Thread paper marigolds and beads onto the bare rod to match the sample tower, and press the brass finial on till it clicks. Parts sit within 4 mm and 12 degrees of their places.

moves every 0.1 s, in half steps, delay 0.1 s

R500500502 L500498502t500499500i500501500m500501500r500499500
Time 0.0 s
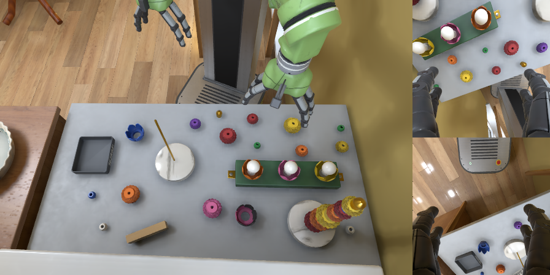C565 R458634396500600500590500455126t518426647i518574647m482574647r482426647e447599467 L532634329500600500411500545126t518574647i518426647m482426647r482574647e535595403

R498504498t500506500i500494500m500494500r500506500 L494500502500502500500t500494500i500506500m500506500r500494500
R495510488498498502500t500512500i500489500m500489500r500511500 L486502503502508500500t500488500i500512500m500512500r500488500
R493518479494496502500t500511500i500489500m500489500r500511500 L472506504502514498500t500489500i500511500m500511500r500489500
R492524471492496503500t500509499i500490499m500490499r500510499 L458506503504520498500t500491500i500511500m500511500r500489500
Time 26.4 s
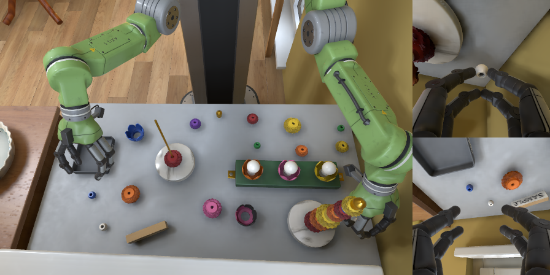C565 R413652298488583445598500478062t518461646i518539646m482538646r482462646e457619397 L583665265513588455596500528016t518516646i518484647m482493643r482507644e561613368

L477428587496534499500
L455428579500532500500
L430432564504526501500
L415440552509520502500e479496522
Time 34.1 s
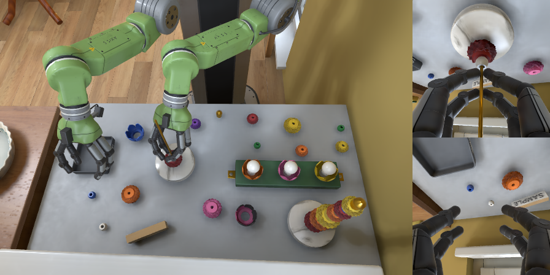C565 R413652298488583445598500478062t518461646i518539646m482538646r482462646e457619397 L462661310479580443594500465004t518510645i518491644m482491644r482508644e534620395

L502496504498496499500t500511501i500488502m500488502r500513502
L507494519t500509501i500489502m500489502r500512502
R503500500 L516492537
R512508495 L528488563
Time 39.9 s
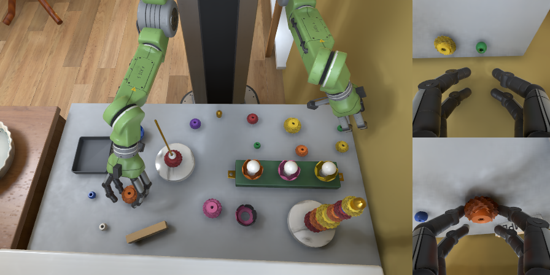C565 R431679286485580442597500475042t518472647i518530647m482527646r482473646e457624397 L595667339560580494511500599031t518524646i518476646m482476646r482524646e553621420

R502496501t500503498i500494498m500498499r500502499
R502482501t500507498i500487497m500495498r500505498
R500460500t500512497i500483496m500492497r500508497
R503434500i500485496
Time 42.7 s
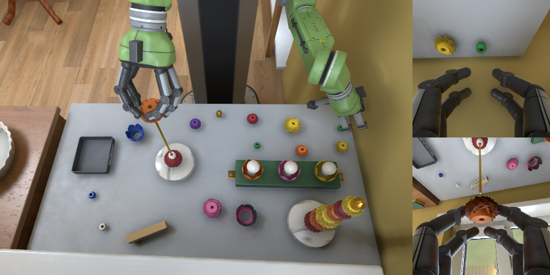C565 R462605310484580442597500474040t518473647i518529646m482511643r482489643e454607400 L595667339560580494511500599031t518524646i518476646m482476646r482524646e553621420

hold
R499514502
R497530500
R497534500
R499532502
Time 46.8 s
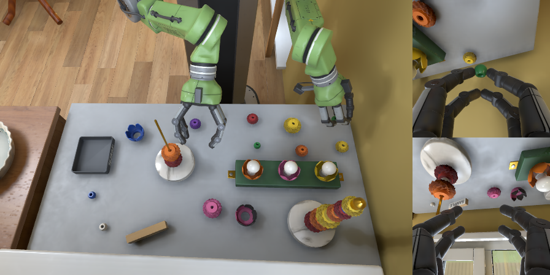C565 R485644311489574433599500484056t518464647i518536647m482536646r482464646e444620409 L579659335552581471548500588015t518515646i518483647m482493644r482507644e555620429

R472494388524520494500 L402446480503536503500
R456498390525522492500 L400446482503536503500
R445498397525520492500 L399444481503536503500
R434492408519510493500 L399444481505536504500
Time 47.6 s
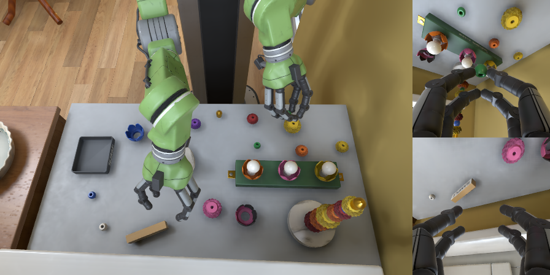C565 R465640272486589456595500469056t518464647i518536647m482536646r482464646e461615369 L539637326530583454585500553015t518515647i518484647m482493644r482507644e556616416

R394510518489488504500 L399444483503536503500e460482445
R396526531489494504500 L402444483503536503500e456480447
R400534539489498504500 L402444483503536503500e451476446
R403540544492502504500 L400446482503534503500e449474449
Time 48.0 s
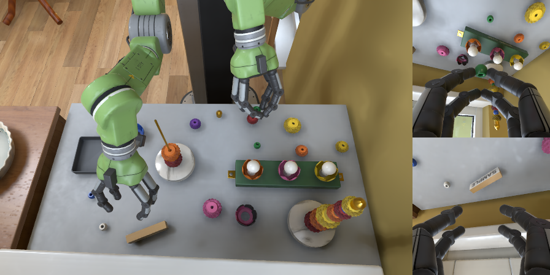C565 R443642274489585449597500478056t518464647i518536647m482536646r482464646e455618376 L518626322516585449595500530015t518515647i518484647m482493644r482507644e548613405

R407542545492502504500 L400450482502534501500e446474452
R410542545492504504500e498510530 L399454481499536502500e445478454
R416540544493504502500 L396458481496536502500
R434530536493502502500 L395462480493536502500
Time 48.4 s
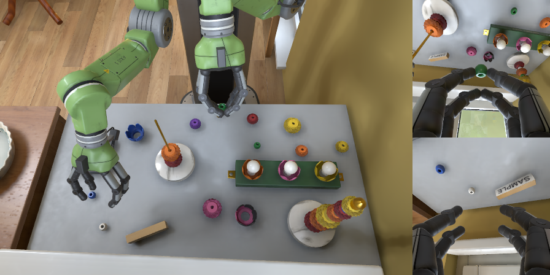C565 R426649281487583445597500477056t518464647i518536647m482536646r482464646e454621387 L499617318505585448600500510015t518515647i518484647m482493644r482507644e537608395

R455520525 L397466479492534501500
R478510513497502503500 L399472478490534502500
R495502506499502502500 L406476479489532504500
L426482485491526505500
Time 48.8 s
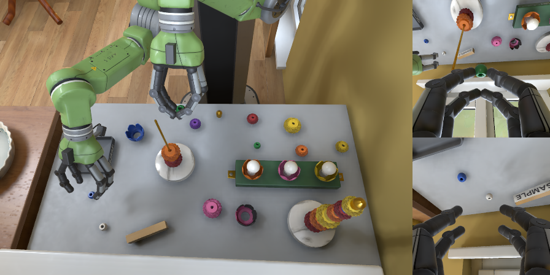C565 R413656287486580442597500476056t518464647i518536647m482536646r482464646e454623391 L474609313491583445598499482015t518515647i518484647m482493644r482507644e526604387

L450486492493518505500
L475492495
hold
hold
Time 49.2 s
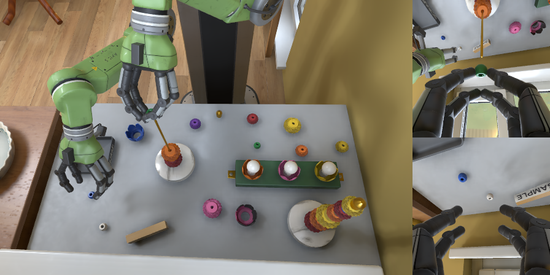C565 R413656287485580442597500475056t518464647i518536647m482536646r482464646e454623391 L462606310482580443595500469015t518515647i518484647m482493644r482507644e521602384

hold
hold
hold
L505500504
hold
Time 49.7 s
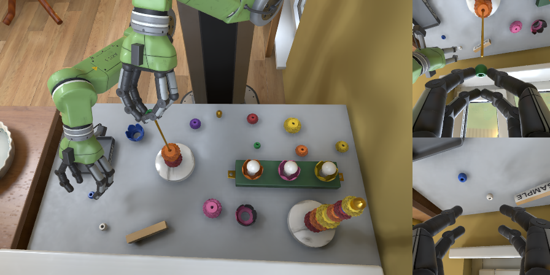C565 R413656287485580442597500475056t518464647i518536647m482536646r482464646e454623391 L462606310481580443595501469015t518515647i518484647m482493644r482507644e521602384

hold
hold
L503510503494502501500
L503524503492502501500
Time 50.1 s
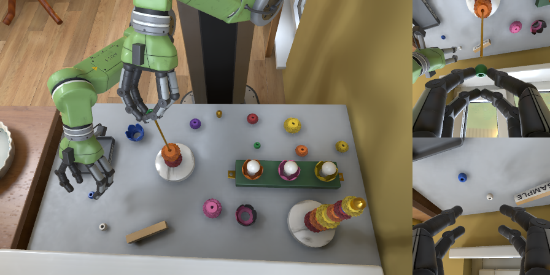C565 R413655287485580442597500475056t518464647i518536647m482536646r482464646e454623391 L462606310481580443595501469015t518515647i518484647m482493644r482507644e521603385

L502530504
L502528504
L502532504499500502500
L500542503
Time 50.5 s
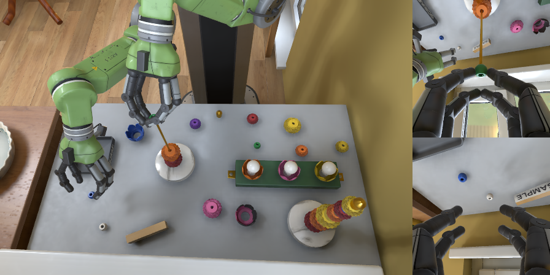C565 R413655287485580442597500475056t518464647i518536647m482536646r482464646e454623391 L462610310480578440595500469015t518515647i518484647m482493644r482507644e524607387

L502556501
L502568501
L502576501
L502578501
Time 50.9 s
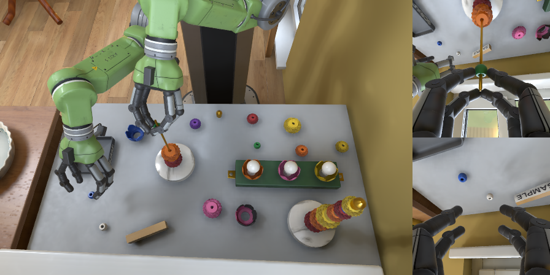C565 R413655287485580442597500475056t518464647i518536647m482536646r482464646e454623391 L462622310480578440595500469015t518515647i518484647m482493644r482507644e527611390

L503580503
L503578503
L503576503
L502574501
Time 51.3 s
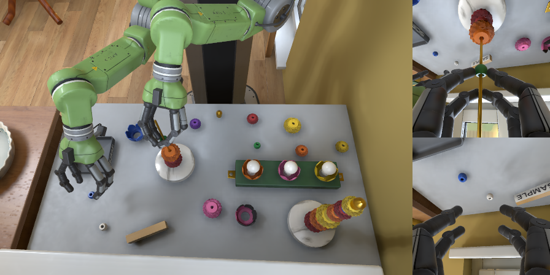C565 R413656287485580442597500475056t518464647i518536647m482536646r482464646e454623391 L462639310480578440595500469015t518515647i518484647m482493644r482507644e531616393

L502560501
L503544503
L502524504
hold
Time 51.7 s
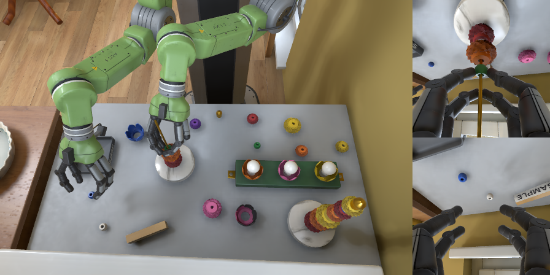C565 R413655287485580442597500475056t518464647i518536647m482536646r482464646e454623391 L463652310480578440595500469015t518515647i518484647m482493644r482507644e533619395

hold
L502498501t500492496i500510496
hold
hold
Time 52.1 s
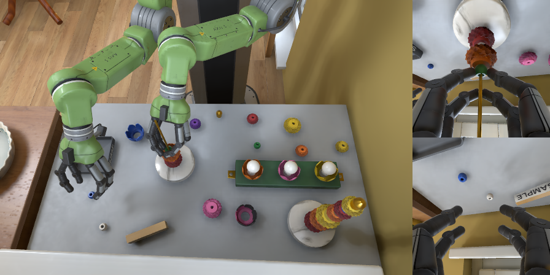C565 R413656287485580442597500475056t518464647i518536647m482536646r482464646e454623391 L462653310480578440595500469015t518515647i518484647m482493644r482507644e534619395

hold
L500496503
hold
hold
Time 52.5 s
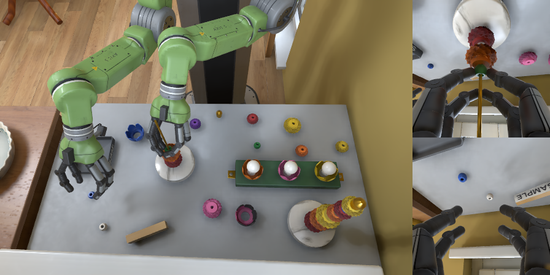C565 R413656287485580442597500475056t518464647i518536647m482536646r482464646e454623391 L462653310480578440595500469015t518515646i518483647m482493644r482507644e534619395

hold
L502498501500498500500t500496499i500506499m500501500r500499500
L502498501500496500500t500499500i500501500m500501500r500499500
Lt500501500i500499500m500499500r500501500
L502498501500496500500t500502500i500499500m500498500r500502500
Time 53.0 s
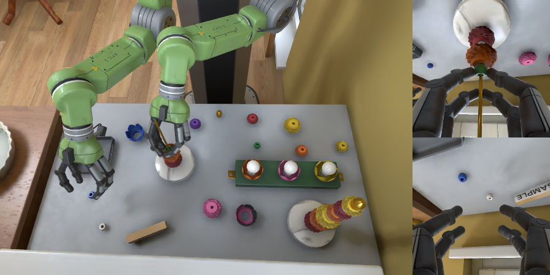C565 R413656287485580442597500475056t518464647i518536647m482536646r482464646e454623391 L462653310481578440595500470017t518515646i518483647m482492644r482507644e533619395

Lt500502500i500498500m500497500r500503500
L503498505t500503500i500497500m500497500r500503500
L507496519499498502500t500508500i500492499m500488501r500513501
L513494537t500513500i500487499m500481502r500519502
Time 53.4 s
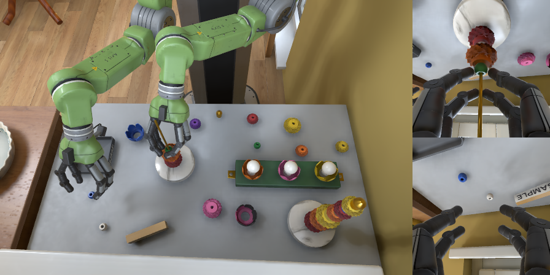C565 R413656287485580442597500475056t518464647i518536647m482536646r482464646e454623391 L462653310482578440596500471022t518518647i518480647m482490644r482509644e533619395

L523490563t500517500i500484500m500478502r500523502
L531486581t500514500i500486500m500481501r500519501
L547492578501498498500i500492500r500513500
Re500498500 L562498563504494498500m500493500r500507500e556514539
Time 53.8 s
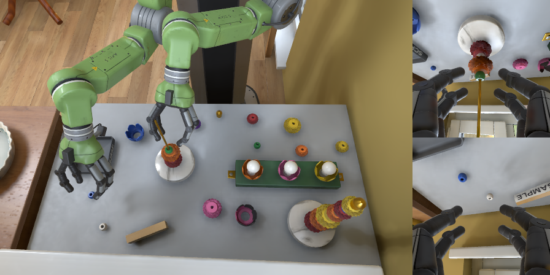C565 R413656287485580442597500475056t518464647i518536647m482536646r482464646e454623391 L465651319482577439596500472051t518534647i518467647m482471646r482529646e540621402

L583508538507492498500
L598516520507488498500
L608522512507486498500
L609522510507486498500
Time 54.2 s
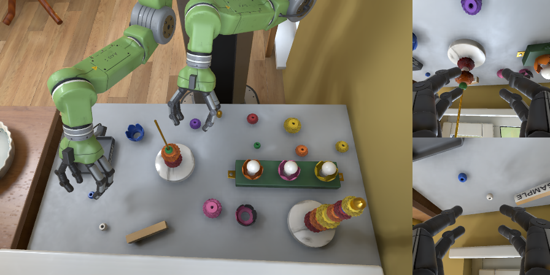C565 R413655287485580442597500475056t518464647i518536647m482536646r482464646e454622391 L482652330486580441597501477061t518539647i518462647m482461646r482539646e552623410

L609522510507488498500
L609520510507488498500
L608522512508486496500
L608522512507486498500
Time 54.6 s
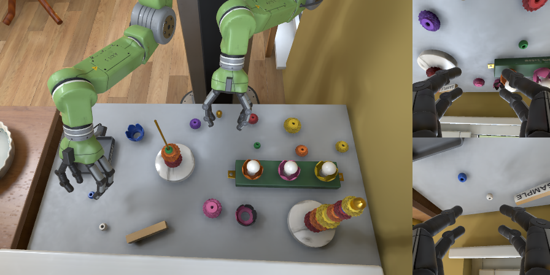C565 R413655287485580442597500475056t518464647i518536647m482536646r482464646e454622391 L502656332490582444599501485061t518539647i518462647m482461646r482539646e563621421

L608522512507486498500
L609520510507486498500
L609520510507486498500
L606520510507486498500
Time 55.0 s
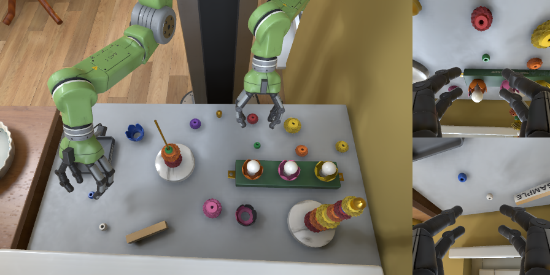C565 R413655287485580442597500475056t518464647i518536647m482536646r482464646e454622391 L527661335497586449600501495061t518539647i518462647m482461646r482539646e566619433

L603520511507488498500
L597518508504488498500
L577514507504490498500
L553510505504492498500
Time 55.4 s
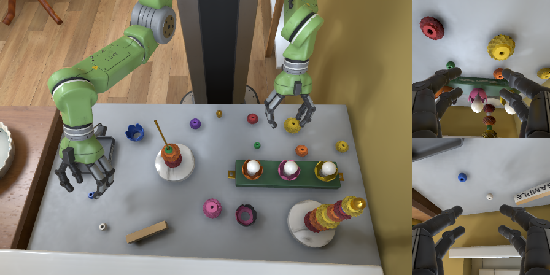C565 R413655287485580442597500475056t518464647i518536647m482536646r482464646e454622391 L548665337501588453600501503061t518539647i518461647m482461646r482539646e558617442

L527506502
L510502501
hold
hold
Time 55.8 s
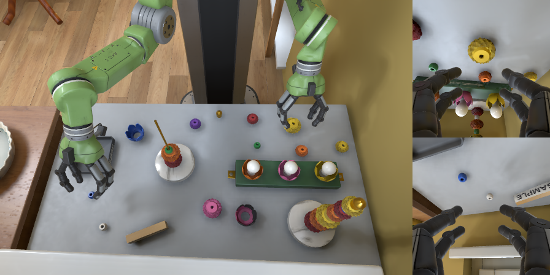C565 R413655287485580442597500475056t518464647i518536647m482536646r482464646e454622391 L555667338503589455600500507061t518539647i518461647m482461646r482539646e553617443

hold
hold
L500500500
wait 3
L500512503t500498500i500502500m500502500r500498500
L499528504t500494499i500508499m500508499r500492499
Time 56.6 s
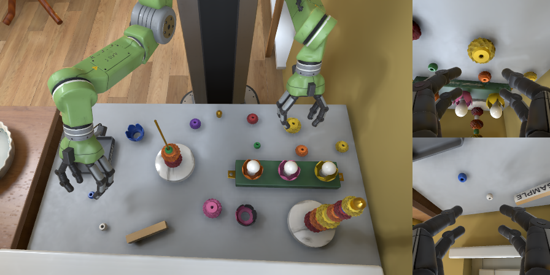C565 R413655287485580442597500475056t518464647i518536647m482536646r482464646e454622391 L555667337503589455600500507061t518539647i518461647m482461646r482539646e554617443

L498544506t500499500i500502500m500502500r500498500
L499550504t500495499i500507499m500507499r500493499
L500546503t500501501i500498501m500498501r500502501
L500536503
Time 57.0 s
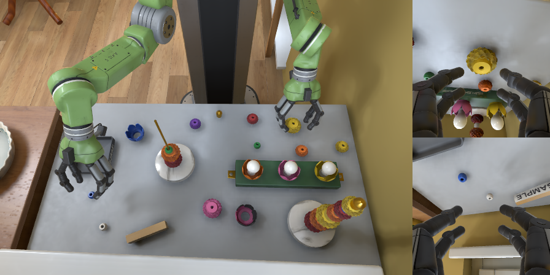C565 R413655287485580442597500475056t518464647i518536647m482536646r482464646e454622391 L555675338503589455600500507053t518535646i518466646m482466646r482534646e554618443

L500520503
Lr500501500
hold
hold
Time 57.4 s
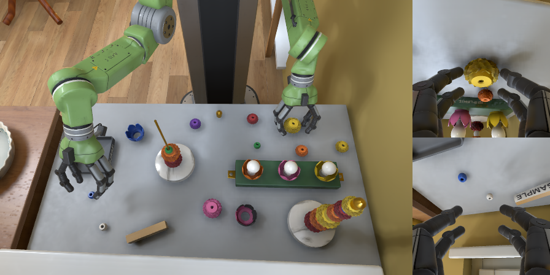C565 R413655287485580442597500475056t518464647i518536647m482536646r482464646e454622391 L555680338503589455600500507056t518536647i518464647m482464647r482536647e554619444

L500498500500502500500t500494500i500506500m500506500r500494500
L500498500500504500500t500488500i500512500m500512500r500489500
Lt500487500i500513500m500512500r500488500
L500500500500504500500t500491500m500513500r500488500
Lt500496498i500506498m500503499r500498499
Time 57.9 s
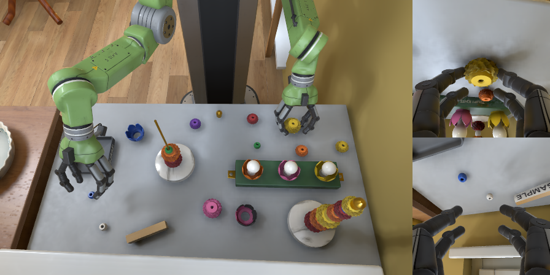C565 R413655287485580442597500475056t518464647i518536647m482536646r482464646e454622391 L555680338502589455600500505042t518529648i518470648m482474647r482527647e554619443

L500496500500502500500t500493497i500513496m500505497r500495498
L500480500500502500500t500488496i500519494m500509496r500491496
L497458500
L486432498500502500500t500486496i500519495m500508498r500492498
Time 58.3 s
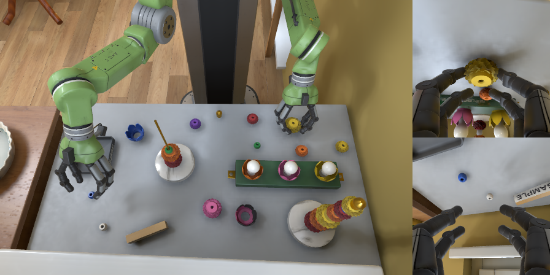C565 R413655287485580442597500475056t518464647i518536647m482536646r482464646e454622391 L555678338501589455600500503041t518528647i518471647m482482644r482519645e553618443

L471414494502504501500m500504499r500496499
L446410486503506500500
Re500498500 L424418481506508499500e529508441
L413422477506510499500
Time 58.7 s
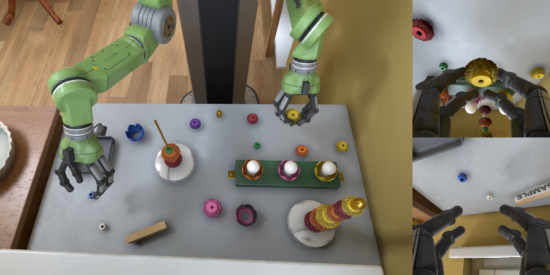C565 R413655287485580442597500475056t518464647i518536647m482536646r482464646e454622391 L549663337500589455600500501040t518528647i518472647m482489643r482512643e557617441

R500500500 L411424475507512501500
L410424477507512501500
L409424478507510501500
L407422480506510502500
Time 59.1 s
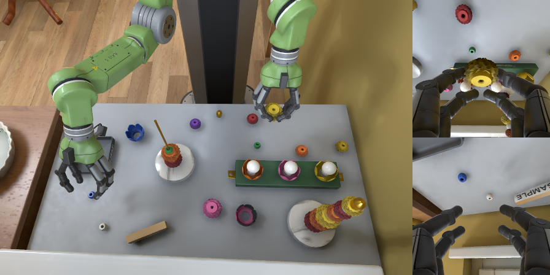C565 R413655287485580442597500475056t518464647i518536647m482536646r482464646e454622391 L531647332498591459600499493040t518528647i518472647m482489643r482512643e559618425

L409422478506512502500
L411424478506512499500
L411424478506510499500
L412424481506510499500
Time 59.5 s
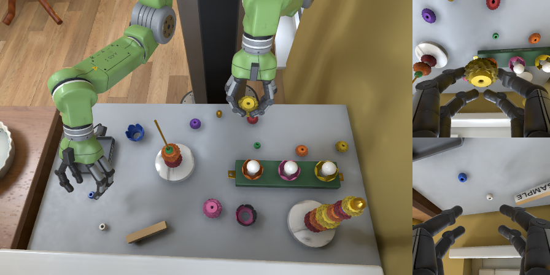C565 R413655287485580442597500475056t518464647i518536647m482536646r482464646e454622391 L514634328495593462599500487040t518528647i518472647m482489643r482511643e551612407

L410422480504512501500
L409426478504512501500
L410430477502512501500
L407436474499516502500
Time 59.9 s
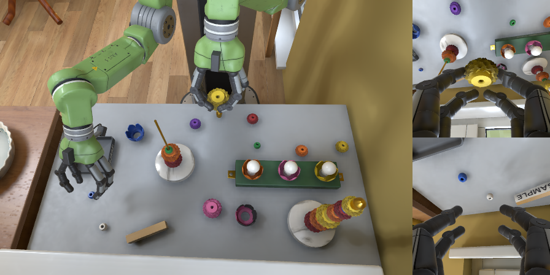C565 R413656287485580442597500475056t518464647i518536647m482536646r482464646e454622391 L493617322493594467598500479040t518528647i518472647m482489643r482511643e538600393

L402444470495520503500
L403462463489524507500
L408478460484526507500
L428490468484522507500
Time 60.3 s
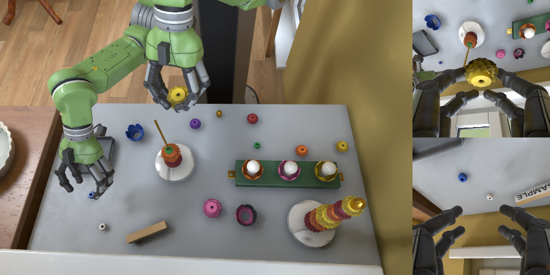C565 R413656287485580442597500475056t518464647i518536647m482536646r482464646e454622391 L473605315488593466594500466040t518528647i518472647m482489643r482511643e525591382

L451496477486516507500
L475498489492510506500
hold
hold
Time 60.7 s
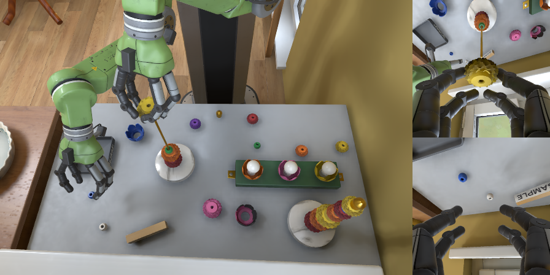C565 R413656287485580442597500475056t518464647i518536647m482536646r482464646e454622391 L461604310480590461589500455040t518528647i518472647m482489643r482511643e519592379

hold
L502500501499500502500
hold
L502508501
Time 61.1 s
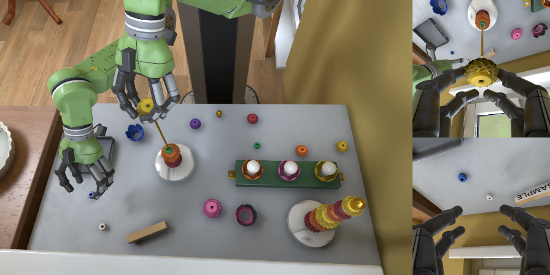C565 R413655287485580442597500475056t518464647i518536647m482536646r482464646e454622391 L461604310479589460589500455040t518528647i518472647m482489643r482511643e520592379

L503522503
L504532501
L504532501
L503532503497500500500
